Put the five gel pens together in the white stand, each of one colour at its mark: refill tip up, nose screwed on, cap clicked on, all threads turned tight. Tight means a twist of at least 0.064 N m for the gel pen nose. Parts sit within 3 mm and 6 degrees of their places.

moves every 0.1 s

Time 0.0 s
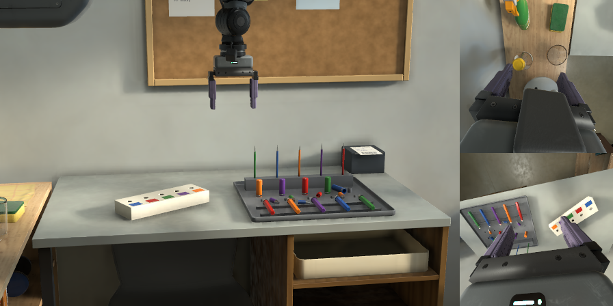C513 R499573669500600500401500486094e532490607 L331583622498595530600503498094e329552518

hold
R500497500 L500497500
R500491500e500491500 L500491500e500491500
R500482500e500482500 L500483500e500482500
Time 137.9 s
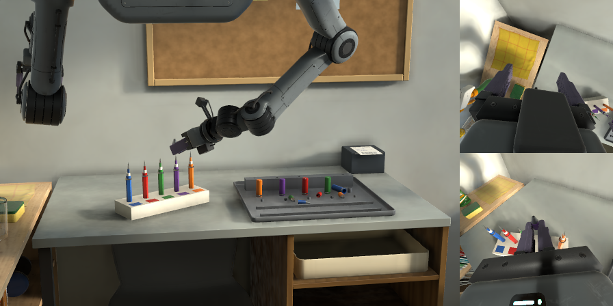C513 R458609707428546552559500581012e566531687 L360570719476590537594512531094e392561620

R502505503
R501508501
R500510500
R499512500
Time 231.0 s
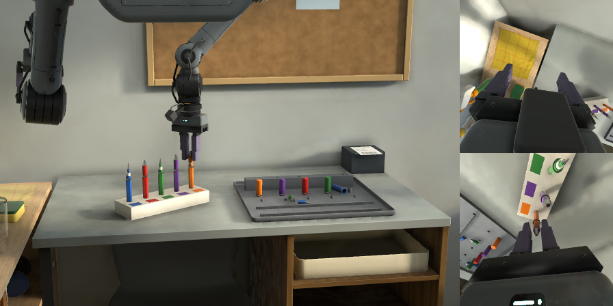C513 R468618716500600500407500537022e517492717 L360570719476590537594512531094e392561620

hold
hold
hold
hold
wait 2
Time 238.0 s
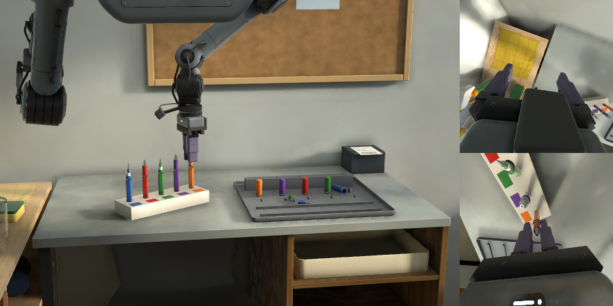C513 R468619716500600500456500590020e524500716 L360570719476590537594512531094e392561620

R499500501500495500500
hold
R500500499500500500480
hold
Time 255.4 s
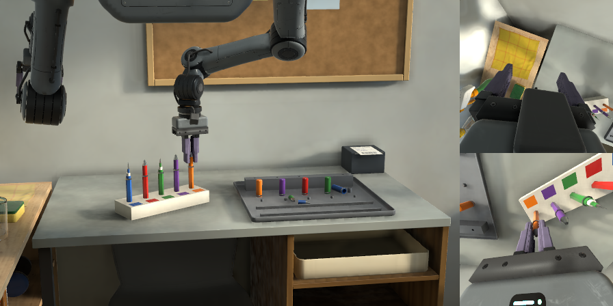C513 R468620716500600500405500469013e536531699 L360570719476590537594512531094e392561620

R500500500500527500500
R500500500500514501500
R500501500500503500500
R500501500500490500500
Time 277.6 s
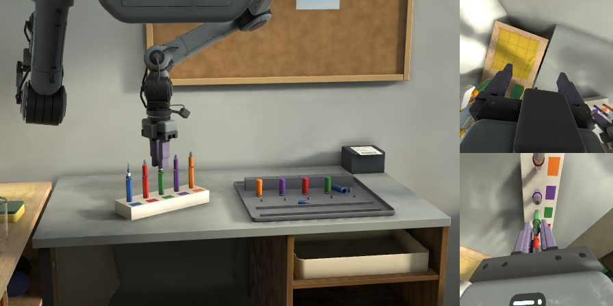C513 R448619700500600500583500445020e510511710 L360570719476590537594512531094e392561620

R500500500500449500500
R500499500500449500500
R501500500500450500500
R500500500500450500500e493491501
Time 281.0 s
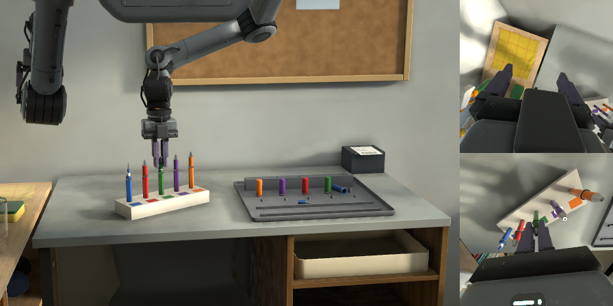C513 R448619700500600500598500519013e515520706 L360570719476590537594512531094e392561620

R500501500500551500500
R500501500500551500500
R500501501500551500500
R500501501500551500500e503511493
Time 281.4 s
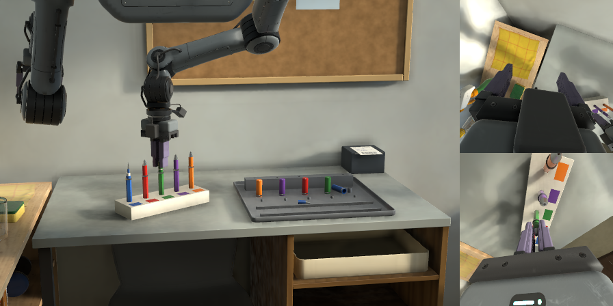C513 R448619700500600500583500445013e517527702 L360570719476590537594512531094e392561620

R500501500500551500500e501504497
R500501500500551500500e500500500
R500501500500550500500e500501499
R500501500500550500500e500500500
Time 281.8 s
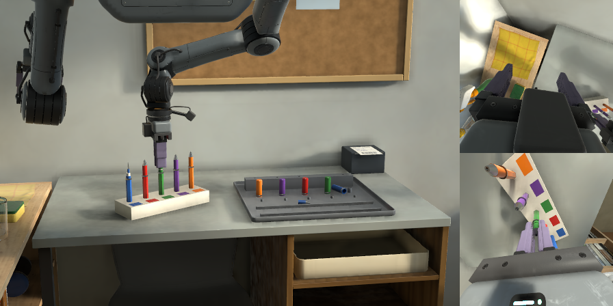C513 R448619700500600500521500402013e518528701 L360570719476590537594512531094e392561620

R500501500500551500500e500501500
R500501500500551500500e500501500
R500501500500551500500e500499500
R500501500500551500500e500501499
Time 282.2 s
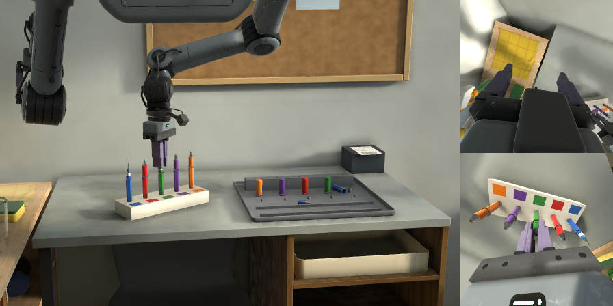C513 R448619700500600500447500415013e518528702 L360570719476590537594512531094e392561620

R500501500500551500500e500500500
R500501500500549500500
R500500500500539500500e502506496
R500500500500527500510
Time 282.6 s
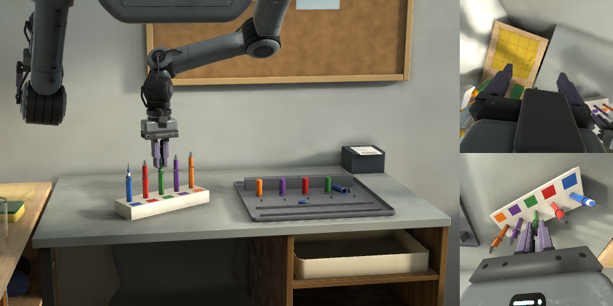C513 R448619700500600500406500465013e518529700 L360570719476590537594512531094e392561620

R500500500500514500507
hold
hold
hold
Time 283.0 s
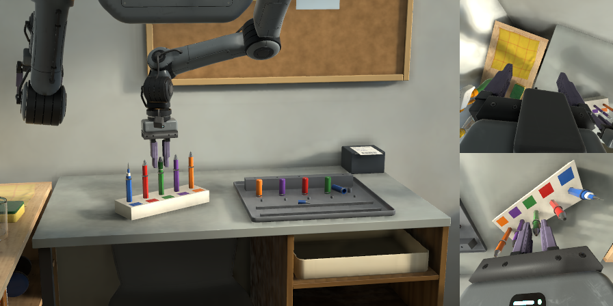C513 R448619700500600500404500472020e518530700 L360570719476590537594512531094e392561620

hold
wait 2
R500500500500479500500
R500500500500458500500
R500500501500450500500e496485510
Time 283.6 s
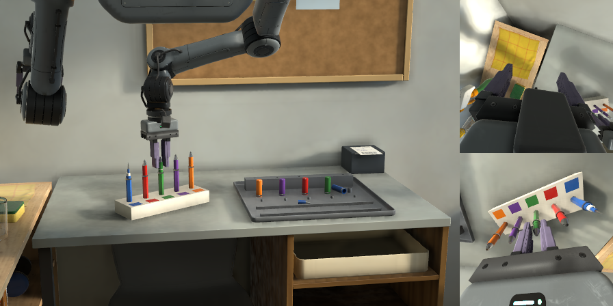C513 R448619700500600500417500444020e518528701 L360570719476590537594512531094e392561620

R500500500500449500500
R500500500500449500500
R500500499500450500500
R500500500500450500500e493483509
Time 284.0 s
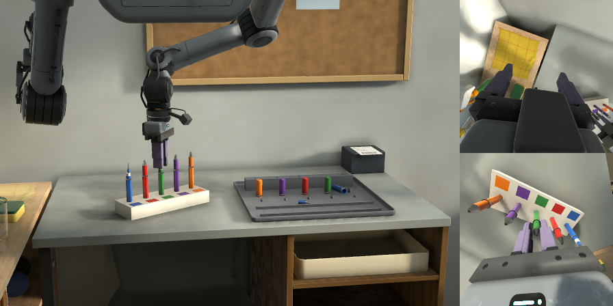C513 R448619700500600500479500402020e516522705 L360570719476590537594512531094e392561620

R500500500500450500500
R500500500500450500500
R500500500500450500500
R500500500500449500500e490481507
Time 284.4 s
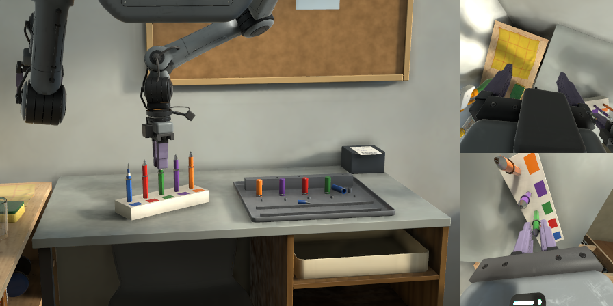C513 R448620700500600500553500415020e512515708 L360570719476590537594512531094e392561620

R499499500500449500500
R500499500500450500500
R500500500500450500500
R500500500500450500500e487481504
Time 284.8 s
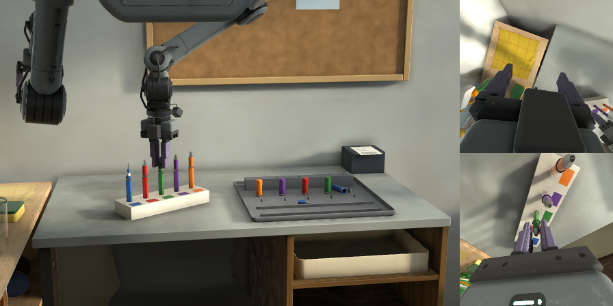C513 R448619700500600500597500476020e507507711 L360570719476590537594512531094e392561619

R500500500500450500500e490486503
R500500500500450500500e496494501
R500500500500450500500e499498500
R499499501500450500500e499498500
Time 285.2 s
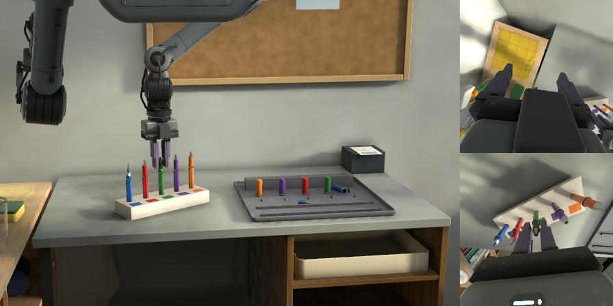C513 R448619700500600500587500550020e504503711 L360570719476590537594512531094e392561620

R500500500500449500500e498499500
R500500500500449500500e500500500
R500500500500450500500e501501500
R500500500500450500500e502501500
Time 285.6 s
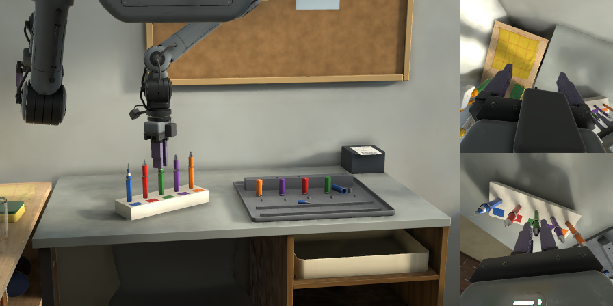C513 R448619700500600500528500596020e504503711 L360570719476590537594512531094e392561620

R500500500500452500500e500500500
R500500500500461500500e501501500
R500500500500473500500
R500500500500486500500
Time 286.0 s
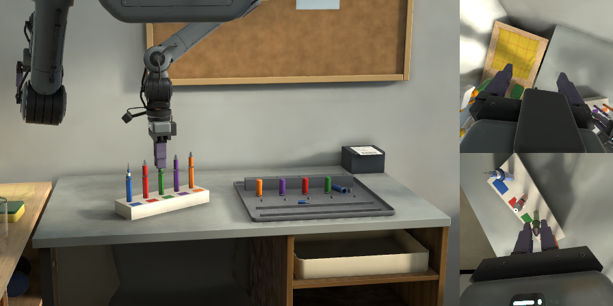C513 R448619700500600500470500595020e504503711 L360570719476590537594512531094e392561620

R500500500
hold
R501500500500500500480
R500500500
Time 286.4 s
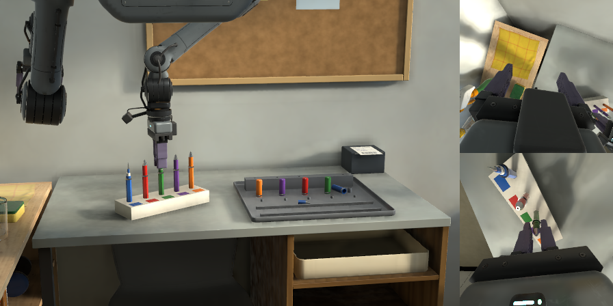C513 R448619700500600500466500594020e504502712 L360570719476590537594512531094e392561620

hold
hold
hold
hold
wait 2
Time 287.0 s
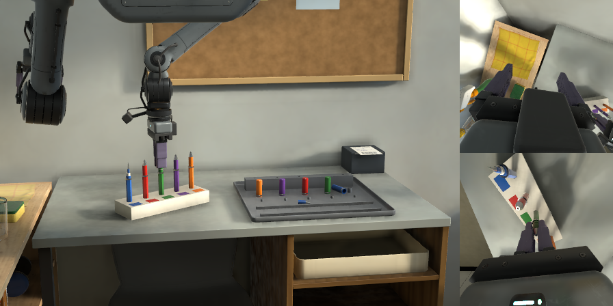C513 R448619700500600500466500594012e504502712 L360570719476590537594512531094e392561620

R500500500500522500504
R500500500500543500500
R500500500499550500500
R500500500499550500500
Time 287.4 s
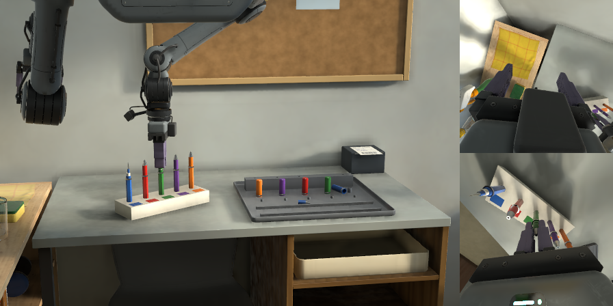C513 R448619700500600500517500599013e508508711 L360570719476590537594512531094e392561620

R500501500500550500500
R500501500500550500500
R500501500500550500500
R500500500500550500500
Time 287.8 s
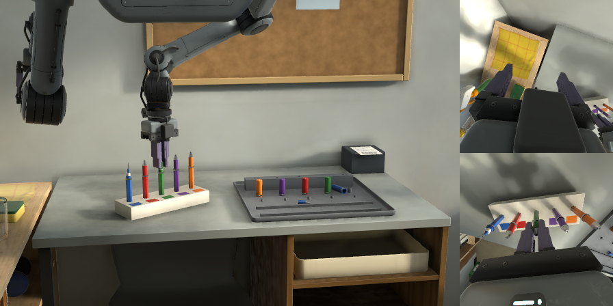C513 R448619700500600500580500560013e513516708 L360570719476590537594512531094e392561620

R499500500500551500500
R499500500500551500500
R500501500500550500500
R500501501500550500500
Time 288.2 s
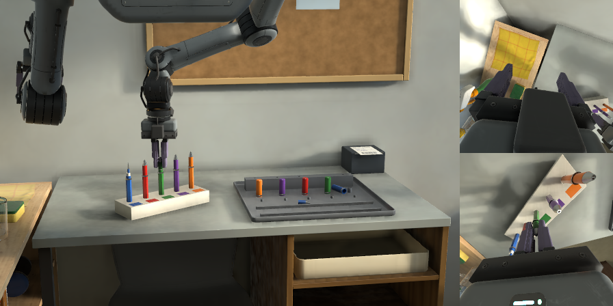C513 R448619700500600500600500497013e516523705 L360570719476590537594512531094e392561620

R500500501500550500500
R500500500501550500500
R500500500501550500500e503508495
R500501501500551500500e501503498
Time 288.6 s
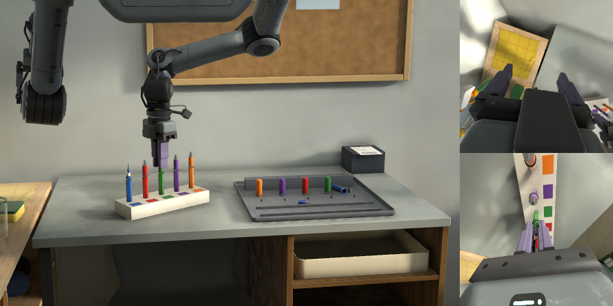C513 R448619700500600500563500423013e518528701 L360570719476590537594512531094e392561620

R500501501500551500500e500499500
R500500500500550500500e500500500
R500500500500550500500e500500500
R500500500500550500500e500500501
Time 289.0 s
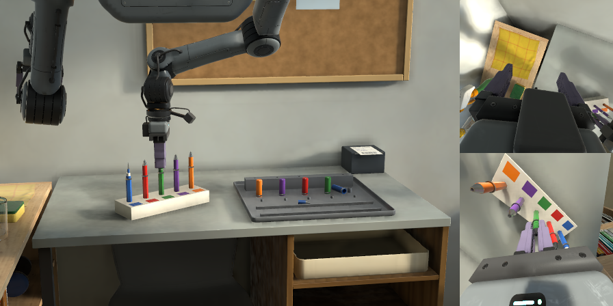C513 R448620700500600500492500400013e518528701 L360570719476590537594512531094e392561620

R500500500500550500500e500501499
R500500500500550500500e500499500
R500500500500551500500
R500500500500549500500e502508494
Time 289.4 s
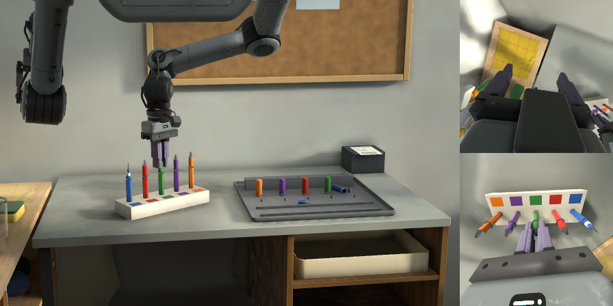C513 R448620700500600500432500427013e518529700 L360570719476590537594512531094e392561620

R500500500500539500500
R500500500500526500510
R500500500500514500507
hold
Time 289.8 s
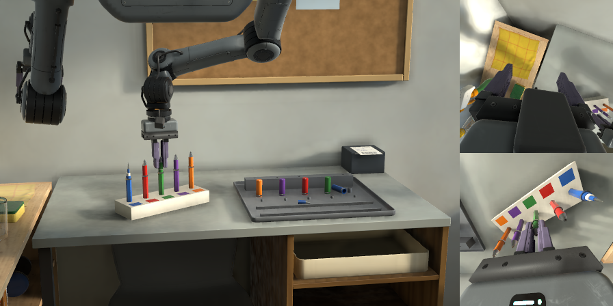C513 R448620700500600500404500471013e519532698 L360570719476590537594512531094e392561620

hold
hold
hold
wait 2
R500500500500478500500
